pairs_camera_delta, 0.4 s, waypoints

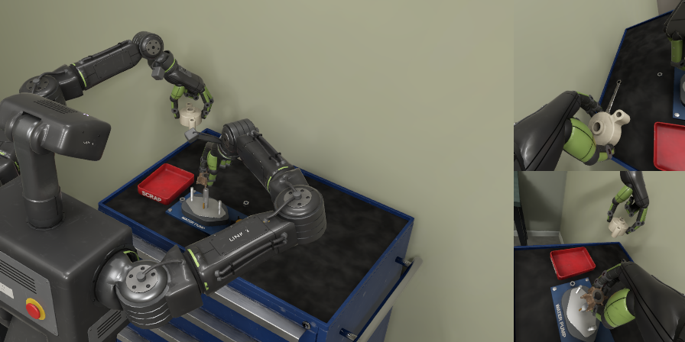R -120 18 1708, -25 81 53, -17 -58 80, 17, tips 13 33 123, 26 66 127, 6 64 124, -10 43 56, -22 42 51. L -178 -155 1859, -5 81 59, -98 6 -17, 54, tips 16 -13 124, 23 -81 125, 6 -82 125, -10 -43 56, -22 -42 51. Base. Camera 2111, 6 -80 -59

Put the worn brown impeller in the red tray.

R: position x=-11 y=-5 z=+8 rotation rx=+0.1 ry=+0.3 rz=+0.0 grip=-14 thumb thumb_x=+13 thumb_y=+28 thumb_z=-12 index index_x=-6 index_y=-26 index_z=-9 middle middle_x=+0 middle_y=+0 middle_z=+1 ring ring_x=+0 ring_y=-1 ring_z=+0 little little_x=+1 little_y=-1 little_z=+0 | L: position x=+0 y=-1 z=-1 grip=-15 thumb thumb_x=+1 thumb_y=-22 thumb_z=-4 index index_x=-1 index_y=+12 index_z=-2 middle middle_x=+0 middle_y=+10 middle_z=-2 ring ring_x=+0 ring_y=+0 ring_z=+0 little little_x=+1 little_y=+1 little_z=+1 | base forward=+0 left=+0 turn_left=+0.0
